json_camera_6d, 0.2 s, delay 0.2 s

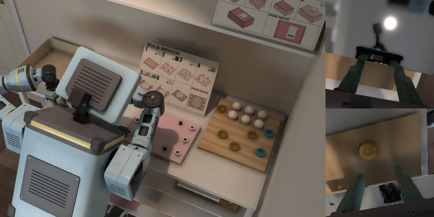R -355 49 1862, -10 63 77, -44 66 -61, 51. L -535 -21 1917, 7 70 71, -44 66 -61, 50. Base. Camera 1470, 2 -68 -74
{"right": {"position": [-0.355, 0.049, 1.862], "rotation": [0.893, 0.397, -0.212, -0.439, 0.664, -0.605], "gripper": 0.051}, "left": {"position": [-0.535, -0.021, 1.917], "rotation": [0.897, 0.263, -0.357, -0.437, 0.659, -0.613], "gripper": 0.050}, "base": [0.000, 0.000, 0.000]}

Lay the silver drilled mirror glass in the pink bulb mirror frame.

{"right": {"position": [-0.286, 0.045, 1.835], "rotation": [0.892, 0.416, -0.178, -0.432, 0.666, -0.608], "gripper": 0.050}, "left": {"position": [-0.448, -0.019, 1.888], "rotation": [0.891, 0.246, -0.381, -0.442, 0.659, -0.609], "gripper": 0.050}, "base": [0.000, 0.000, 0.000]}
